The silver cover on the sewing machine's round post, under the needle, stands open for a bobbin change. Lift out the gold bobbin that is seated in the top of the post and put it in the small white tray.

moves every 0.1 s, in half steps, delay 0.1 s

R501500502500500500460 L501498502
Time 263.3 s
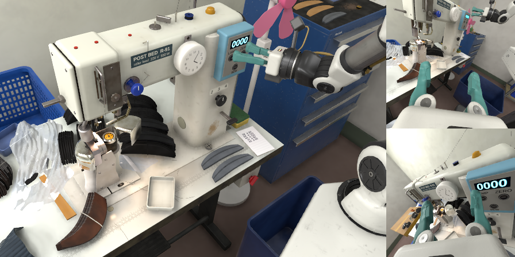C544 R532600421412507546547519586072e591536348 L481640304519507598598503480072e521602203

R499504498500500500460
R492512496500500500460
R479530491500500500460 L502500499
R464550488500500500465
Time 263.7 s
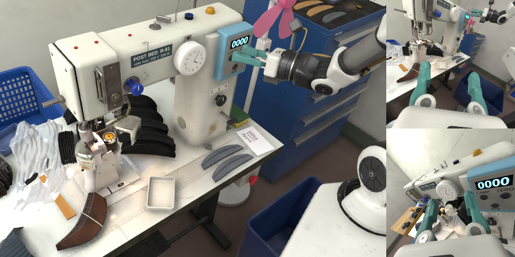C544 R531601421412507546547519586037e591536349 L481640305519507598598503480072e521602203

R449570480
R440582472
R435586466502502499500
R431586464502504499500
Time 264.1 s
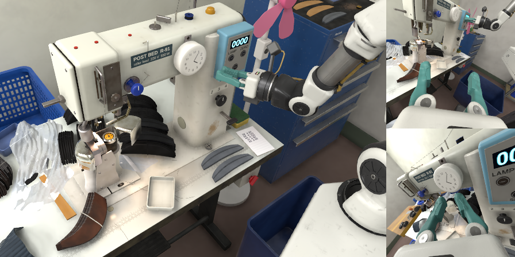C544 R521615417412507546547519586016e585539362 L481640304519507598598503480072e521602203

R426584465502506496500
R422580466503506495500e403556534
R420574468505508493500e383556494
R416570466505510493500e374556462
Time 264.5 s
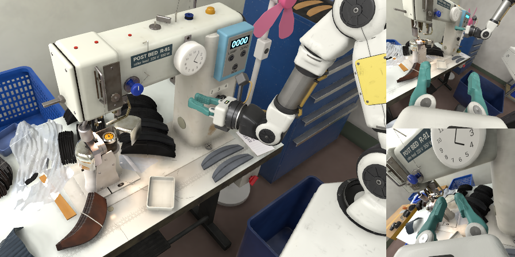C544 R507630411413508549550516585016e570550375 L481640305519507598598503480072e521602203

R412564467506512492500e383556442
R409560467505512491500e394556427
R408558468507514489500e405558412
R408556468507514489500e418564396
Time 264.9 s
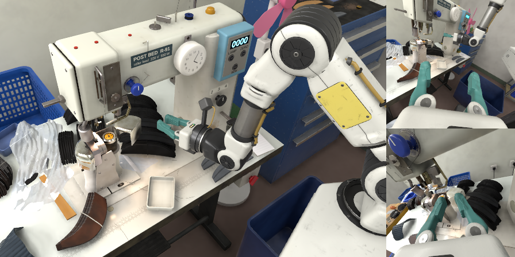C544 R487645404418511556557509582016e546561366 L481640304519507598598503480072e521602203

R412550467508514491500e433566389
R422540469506514492500e450564391
R439530478503510495500e467554411
R459520485502508496500e482542435
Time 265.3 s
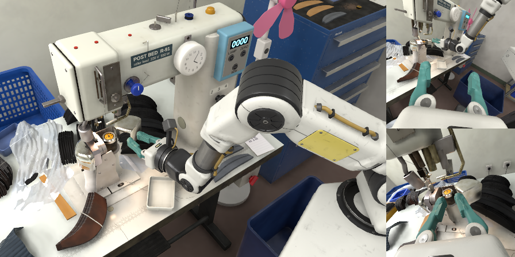C544 R471656398424513564564501577016e532574346 L481640304519507598598503480072e521602203

R478508492e492524462
hold
hold
hold
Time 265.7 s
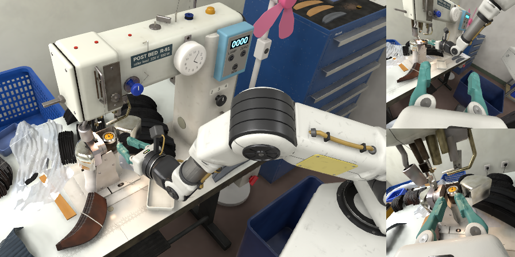C544 R466658397426514566566500575016e529580337 L481640304519507598598503480072e521602203

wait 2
R503496500
R504494502
R504496502
hold
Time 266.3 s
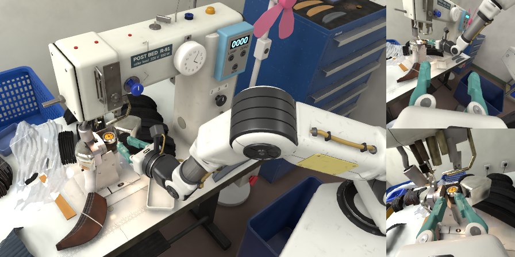C544 R466657397426514566566500575016e530580337 L481640304519507598598503480072e521602203

hold
R501498502
R495500507503500503500
R486502514506500508500e491530495
R473506528510500512500e484556490
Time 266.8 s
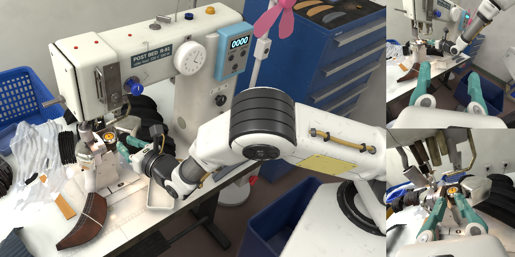C544 R466657398426512566566500575016e529580337 L481640304519507598598503480072e521602203

R464508535514500517500e483574489
R463506537515498518500e485580492
R466506531515498518500e489580499
R472506526512500514500e493570498
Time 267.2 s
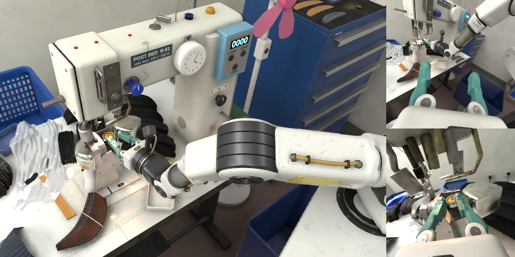C544 R458659404425499566566500575016e526593336 L481640304519507598598503480072e521602203

R477508522509500511500e497562497 Le497498500
R480508517e500546500
R483508514e500536506
R484506516e501522510
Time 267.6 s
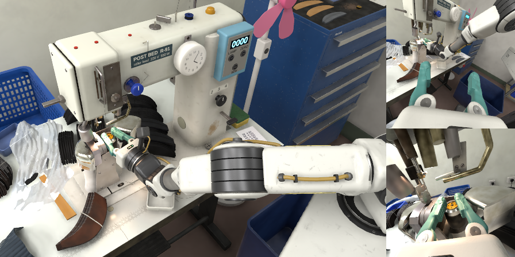C544 R453661409425490565566500575016e526605336 L481640304519507598598503480072e521602203

R484506516e500520513
R484504516e500514516
R486504514
R495506507
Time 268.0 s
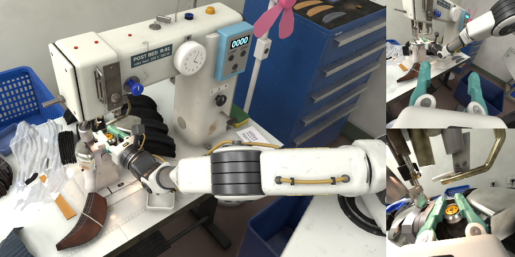C544 R451661411425490565566500575015e526609338 L482640304519507598598503480072e521602203

R500508503
hold
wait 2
R501506502498500501493
R503506503
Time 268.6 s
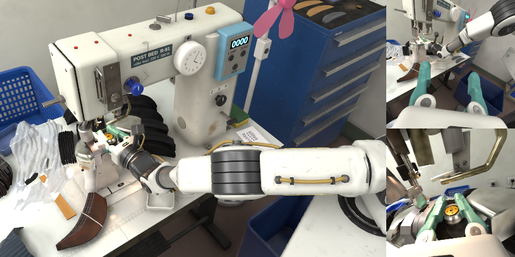C544 R450661411425490566566499575015e526609338 L482640304519507598598503480072e521602203

R503504503
R501502502
R503496500
R503490500
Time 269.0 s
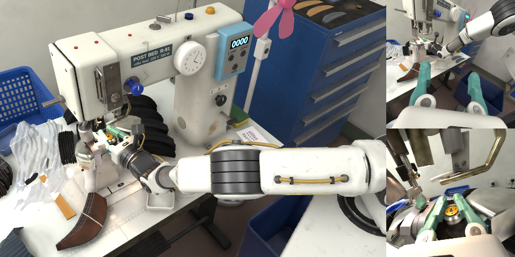C544 R450661411425490566566500575012e526609338 L481640304519507598598503480072e521602203

R503484500
R503480500500500500506
R504480499
R503482500
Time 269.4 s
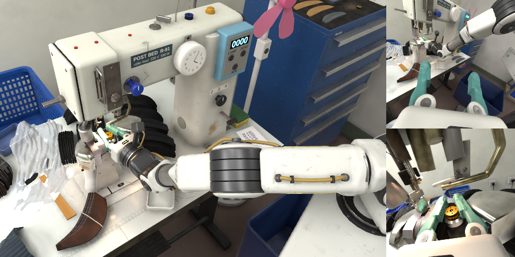C544 R450659411425490566566500575011e525607337 L481640304519507598598503480072e521602203

R504484502
R503488500
hold
R503496500
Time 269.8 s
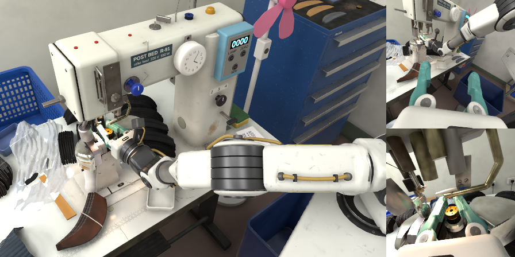C544 R451657411425491566566500575012e525604337 L481640304519507598598503480072e521602203

hold
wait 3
R510498494499500498500
R521500485497500497500e502494472
R538500471496500495500e506488451 Le500498500
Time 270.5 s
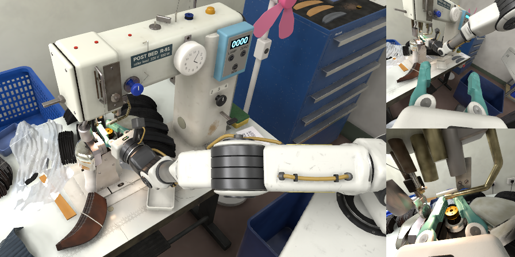C544 R451656411425491566566500575012e526604336 L481640304519507598598503480072e521602203

R552500462495500494500e511476441
R562500453492500491500
R568504453491500489500
R575520455486496483500
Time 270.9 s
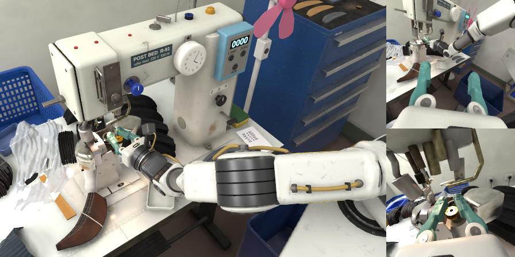C544 R458657405425496566566500575012e527599326 L481640304519507598598503480072e521602203

R577540461482494479500
R575564468478492474500
R569580476478490471500
R561592483478490471500
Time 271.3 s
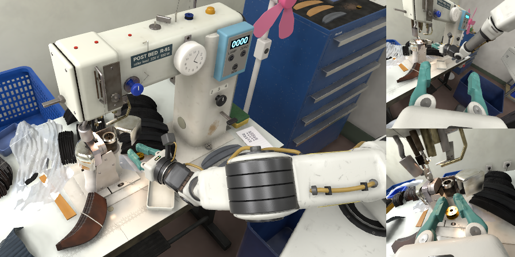C544 R474664395423515562563499578012e529593320 L481640304519507598598503480072e521602203

R554598486480490473500e490524522
R546594490482490476500e489530525
R540582492485492479500e491528521
R530558493487494485500e494522515
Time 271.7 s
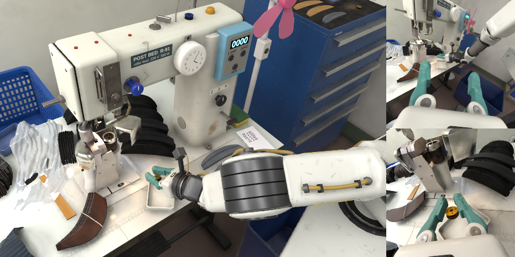C544 R484682392424536554557499582012e528597323 L481640304519507598598503480072e521602203

R520534496492496491500e496512511
R512518498496498495500
hold
hold
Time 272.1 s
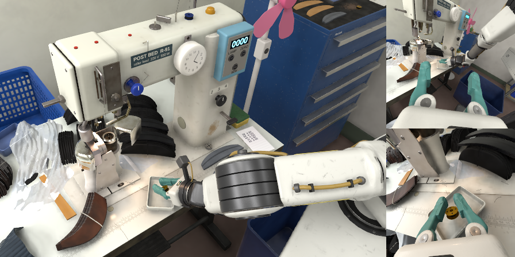C544 R489691391425545549555500584012e527601325 L481640304519507598598503480072e521602203

hold
R503502500
R503510500
R503520500
R501524502
